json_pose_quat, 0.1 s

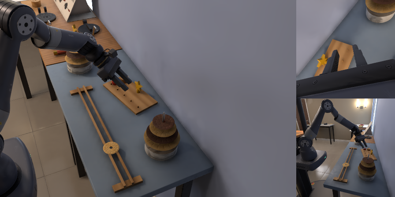R 591 176 1009, 55 -46 -70, -65 -76 0, 36. Base. Camera 240 -704 1745, 35 68 -65, 90 -43 3
{"arm": {"position": [0.591, 0.176, 1.009], "rotation": [0.132, 0.865, -0.319, 0.364], "gripper": 0.036}, "base": [0.000, 0.000, 0.000]}

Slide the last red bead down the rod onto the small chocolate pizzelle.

{"arm": {"position": [0.590, 0.231, 0.996], "rotation": [0.118, 0.877, -0.289, 0.364]}}
